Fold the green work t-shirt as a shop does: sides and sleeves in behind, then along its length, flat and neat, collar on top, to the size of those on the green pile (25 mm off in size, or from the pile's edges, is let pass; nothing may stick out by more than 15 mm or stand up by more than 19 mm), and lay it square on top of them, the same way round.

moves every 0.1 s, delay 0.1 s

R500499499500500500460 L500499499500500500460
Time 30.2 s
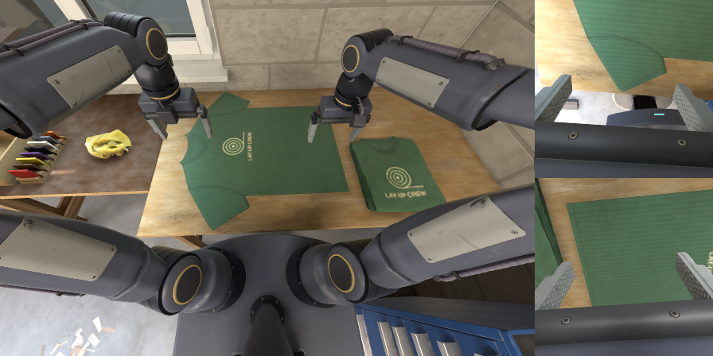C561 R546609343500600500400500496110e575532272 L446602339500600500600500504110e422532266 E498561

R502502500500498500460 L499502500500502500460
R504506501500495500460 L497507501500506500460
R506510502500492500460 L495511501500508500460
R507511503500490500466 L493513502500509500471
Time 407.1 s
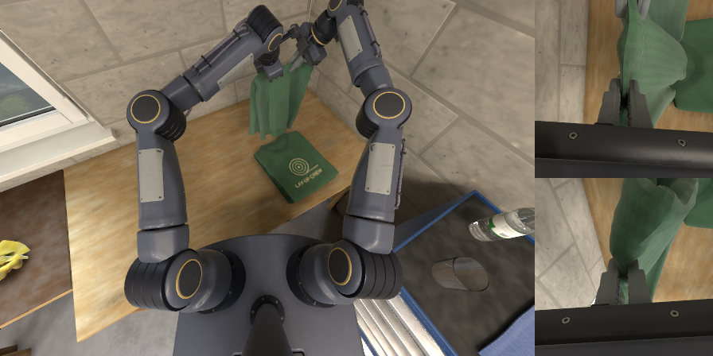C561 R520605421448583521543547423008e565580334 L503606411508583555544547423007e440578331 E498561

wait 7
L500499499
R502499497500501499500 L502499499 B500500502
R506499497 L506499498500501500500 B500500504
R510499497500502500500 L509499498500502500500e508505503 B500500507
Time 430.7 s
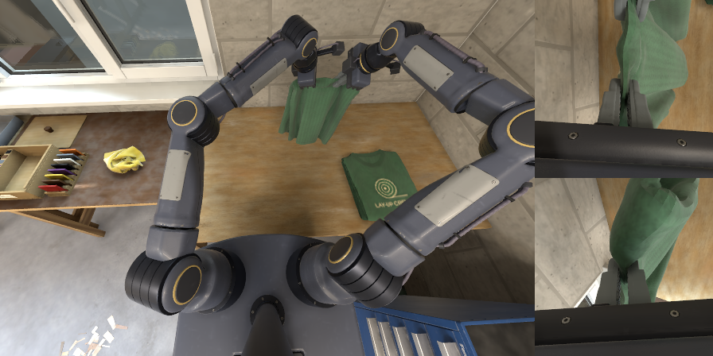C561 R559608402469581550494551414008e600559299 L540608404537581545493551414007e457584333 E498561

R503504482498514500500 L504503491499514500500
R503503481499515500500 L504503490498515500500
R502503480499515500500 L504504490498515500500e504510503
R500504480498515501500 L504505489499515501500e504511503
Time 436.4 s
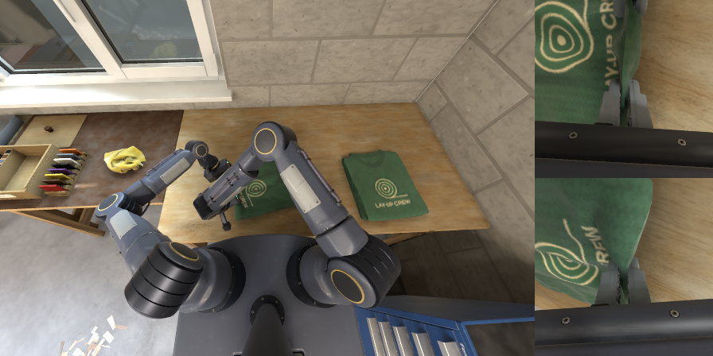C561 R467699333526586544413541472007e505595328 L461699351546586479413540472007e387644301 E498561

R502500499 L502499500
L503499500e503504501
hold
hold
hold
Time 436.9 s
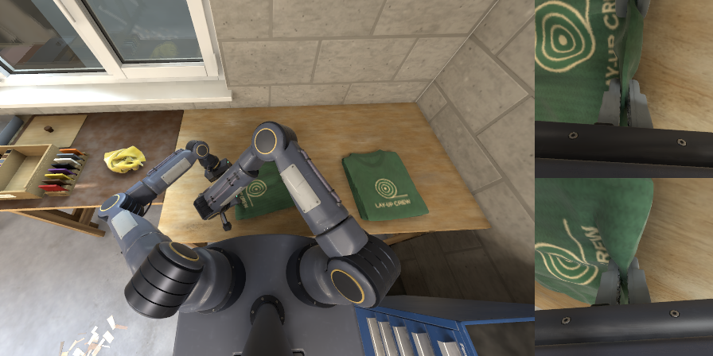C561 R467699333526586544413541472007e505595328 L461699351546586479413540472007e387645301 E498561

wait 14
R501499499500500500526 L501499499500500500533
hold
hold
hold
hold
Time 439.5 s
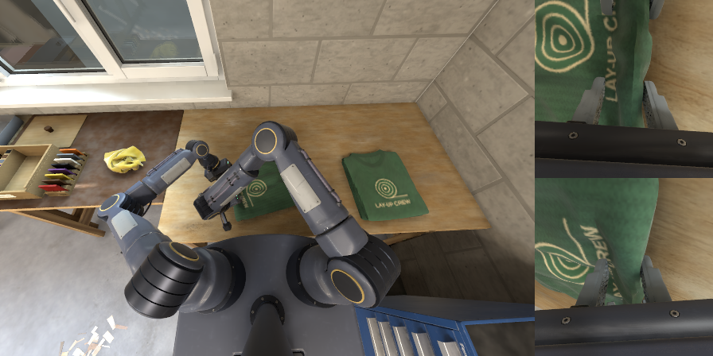C561 R467699333527586544413541472033e505595328 L461699352546586479413540472040e387645301 E498561

R497488493 L495488502
R496484491 L493484503
R495480490 L491480504
R500480495499497500500e507489501 L491482503499497501500
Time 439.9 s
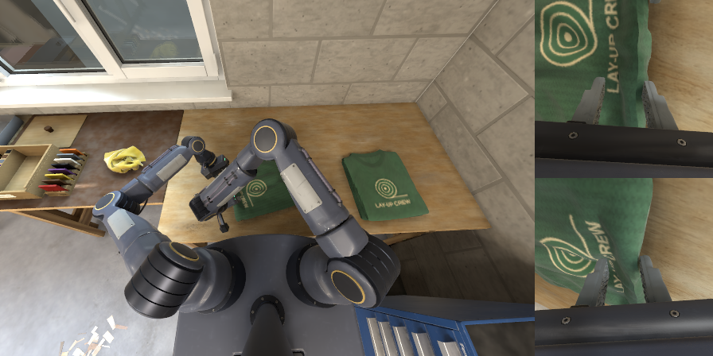C561 R466693330526586544413541472033e505592327 L458693353546586479413540472040e386642301 E498561

R506482503497493499500 L494489502499492503500
R512483509496490499500 L496493502499489504500e496497496
R514482511495488499500 L496493502498487504500
R516483512495488499500 L495492502498486505500
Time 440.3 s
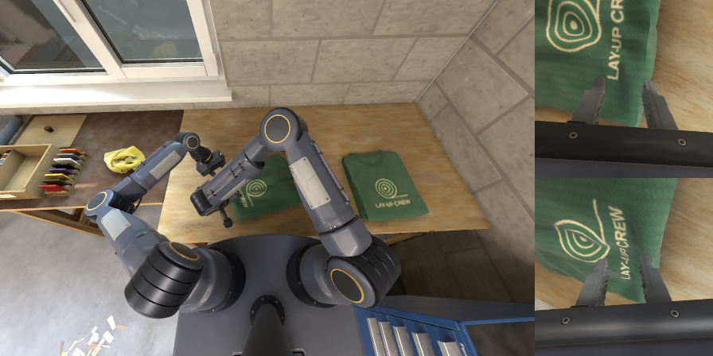C561 R468686331523587543416541463033e511586328 L456689354545587483415537463040e384638300 E498561

R518485514495488499500 L494492502498486505500
R521489516495487499500 L494492503498485505500
R522494516495486499500 L495491504498485505500e497492500
R526496517494486499500 L495490504498485506500e498492501
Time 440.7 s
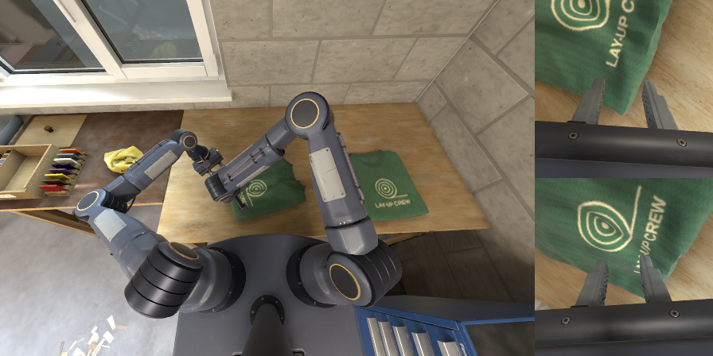C561 R476680338515591539428538442033e525579332 L452685356541591490424529442040e381634299 E498561

R528496518494486499500 L495491504498484506500
R530496518494485499500e543495504 L496491506498484506500
R532497519494485499500e545497502 L497491506497484506500
R534497520494485499500e544497499 L499491506497483506500
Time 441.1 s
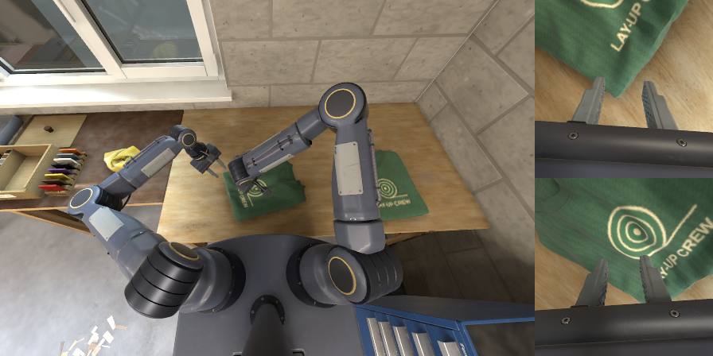C561 R487679345510593534441533426033e543576334 L450682358536593496436521426040e380630300 E498561

R534497520494485498500e542497497 L500491506498483506500
R534498521495484498500 L499492507498483506500
R534498521494484499500 L500492507497483506500
R532499521494484499500 L501492508498483506500
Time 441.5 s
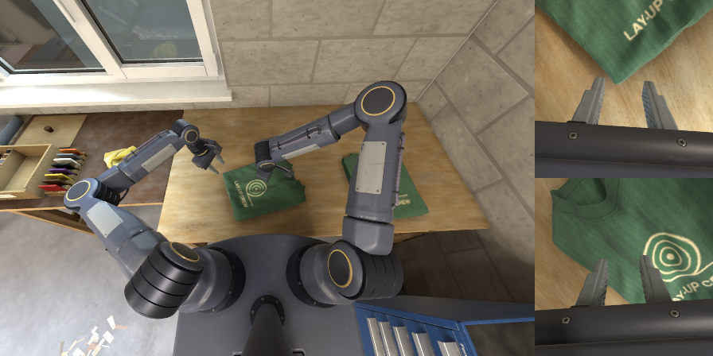C561 R504678356504596526464526410033e562574333 L449678362526596501459512410040e381624303 E498561

R530500521494485499500 L501492509498483506500e507491511
R530502520494485498500 L501493509498484505500e509494512
R528504520495485499500 L503494509498484505500e510493513
R527506520495485499500 L502494509498484506500e511491514
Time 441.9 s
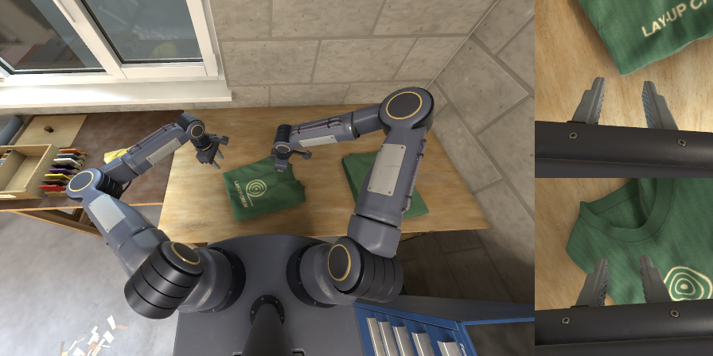C561 R517679365501598517486517403033e575576330 L449675366518598503482506402040e384620307 E498561

R526508519494485499500 L503494509498484506500
R524509518494485498500 L503494509498485505500
R522510518495486498500 L503495508498486505500
R520510516496487499500 L503496508498486505500
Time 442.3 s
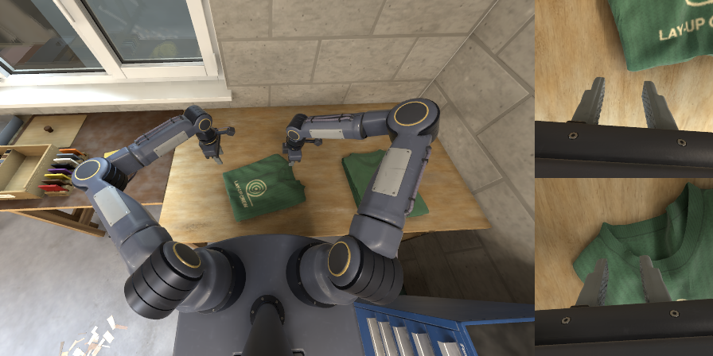C561 R527682374500600508508508401033e583583330 L450672370509600503506502400040e388615313 E498561

R519509515496488499500 L504496507498486505500e514497513
R516508513496488499500 L504496506498487504500
R514508512496489499500 L504497506498489504500
R509505507497493499500 L502498504499493503500
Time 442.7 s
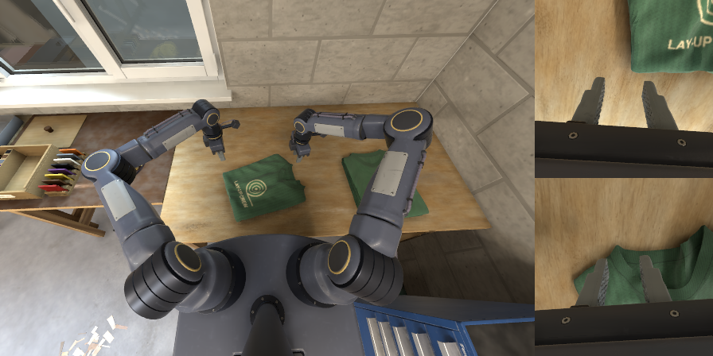C561 R535686380500600501526501403033e585590331 L452671374501600500526500403040e394613318 E498561

L500499501500497501500
R501499499
hold
hold
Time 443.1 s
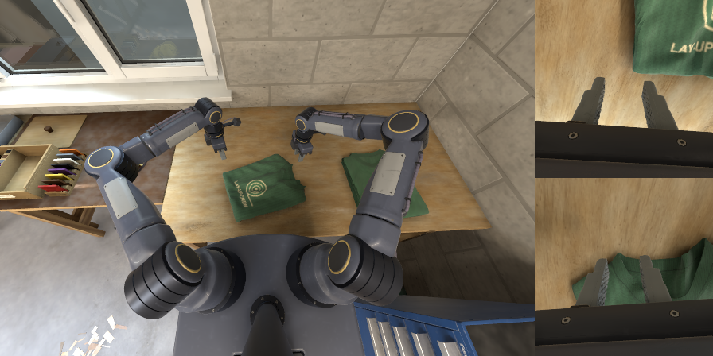C561 R537687382500600499530499405033e585593332 L452671375500600500530500405040e396612320 E498561

L501499499
R499500499500500500474
R497503499500499500500e499507502
R495507499501498500500
R494510500501497500500
R493512499500497500500
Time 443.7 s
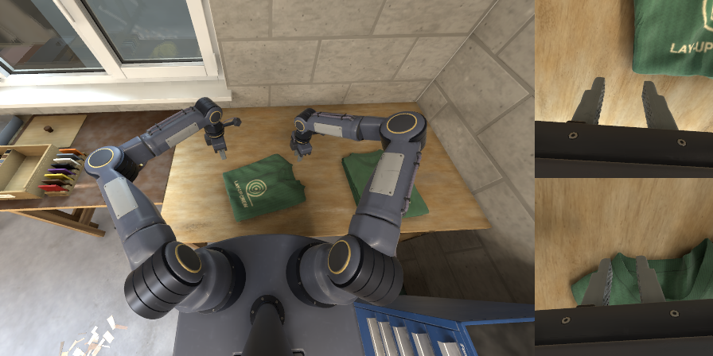C561 R536689382501600500531500405019e585594332 L452671375500600500530500405040e396612320 E498561

R493514499500497500500
R493514499500497500500
R494515499500497500500
R495514499500497500500
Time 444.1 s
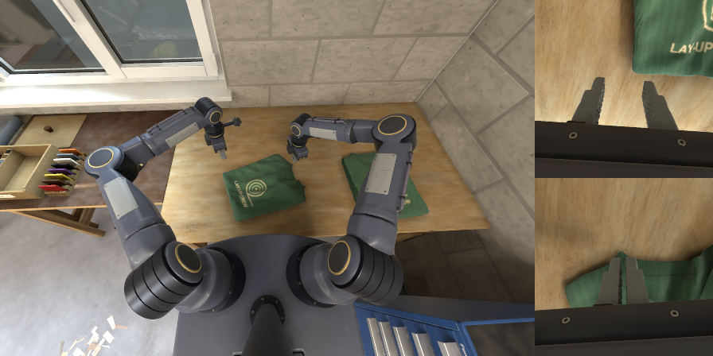C561 R533695382501600500536499407005e582598334 L452671375500600500530500405040e396612320 E498561

R496513499500497500500
R497513499500497500500
R498511499
R498509499501498500500
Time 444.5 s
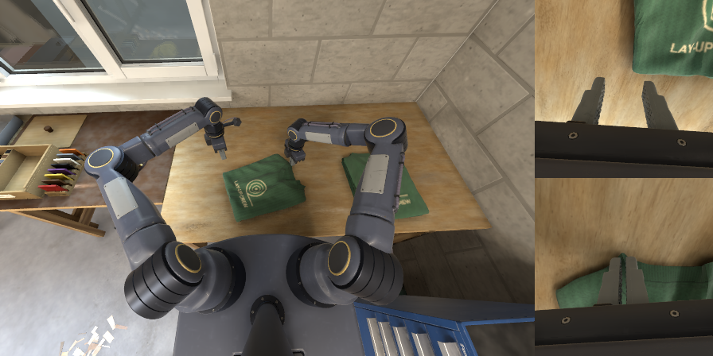C561 R531702382501600499540499408005e580603336 L452671375500600500530500405040e396612320 E498561

R499507499
R500506499
R501504499
Re503506499
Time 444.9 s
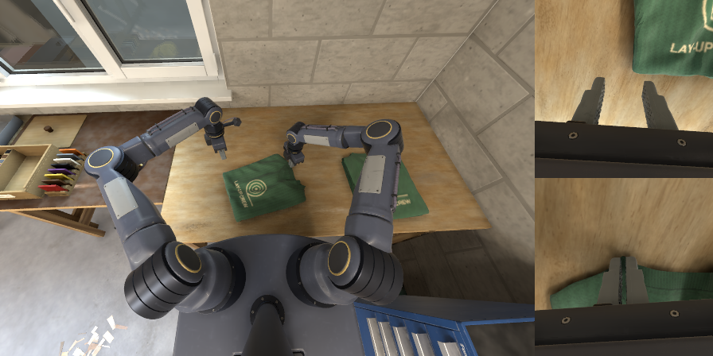C561 R530705382501600500542500409005e579605336 L452671375500600500530500405040e396612320 E498561

R504503498
R508503498500499500500
R511503497
R512503496499499500500
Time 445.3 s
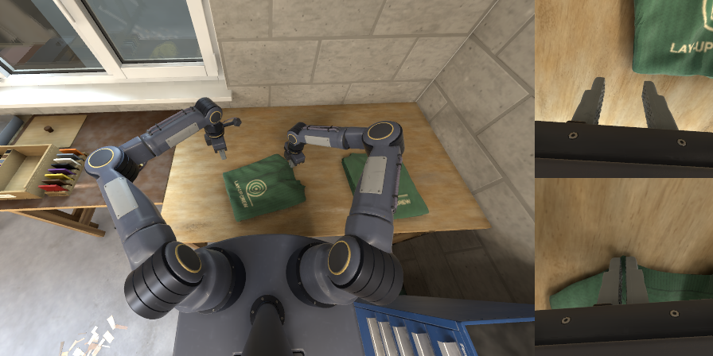C561 R531705382500600500542500409005e581606336 L452671375500600500530500405040e396612320 E498561

R513502495499498500500
R514502495500498499500 L500499499
R514501496500498499500
R514501496
